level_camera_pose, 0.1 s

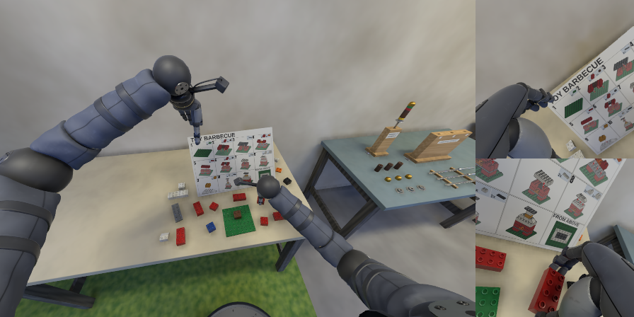R 106 588 420, 0 100 1, 24 -1 97, 58, tips 15 9 125, 24 82 125, 6 82 125, -10 40 61, -21 39 55. L -133 284 461, 0 100 0, 14 0 -99, 96, tips 15 12 123, 21 -106 124, 4 -106 125, -13 -107 122, -28 -104 102. Base. Head -8 41. Camera 679, 0 66 75, 100 0 0
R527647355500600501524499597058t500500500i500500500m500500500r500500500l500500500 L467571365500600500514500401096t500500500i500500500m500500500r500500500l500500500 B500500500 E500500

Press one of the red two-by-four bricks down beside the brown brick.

R513646348500600500506500600043t502532494i499482498m499483496r500500498l500500499
